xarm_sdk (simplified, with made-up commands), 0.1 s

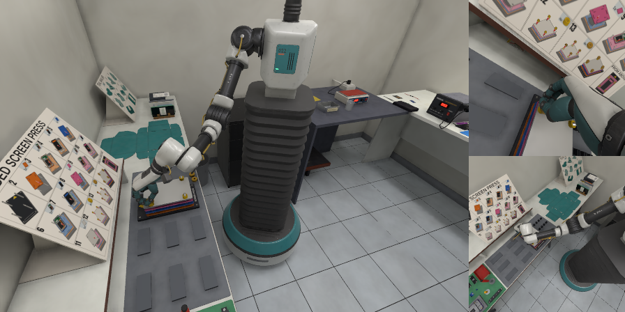R 550 -441 88, 1 -1 -100, 40 -92 1, 0, tips 27 51 117, 23 56 123, 4 60 124, -10 42 56, -22 42 51. Base. Camera 1036 -65 702, -79 -11 -60, -16 99 3
arm.set_servo_cartesian([550.3, -441.3, 88.2, 179.4, -0.5, 23.6])
arm.set_gripper_position(0)
arm.move_thumb(27.3, 50.9, 116.9)
arm.move_index(23.2, 56.0, 123.5)
arm.move_middle(3.5, 60.4, 124.0)
arm.move_ring(-10.5, 42.4, 56.0)
arm.move_little(-21.8, 41.6, 51.0)
base.move(0.0, 0.0, 0.0)

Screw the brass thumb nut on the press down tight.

arm.set_servo_cartesian([544.3, -438.4, 85.9, 179.8, -0.1, 24.1])
arm.set_gripper_position(5)
arm.move_thumb(19.3, 56.9, 114.9)
arm.move_index(21.2, 48.0, 120.5)
arm.move_middle(5.5, 48.4, 119.0)
arm.move_ring(-10.5, 42.4, 57.0)
arm.move_little(-21.2, 40.9, 51.2)
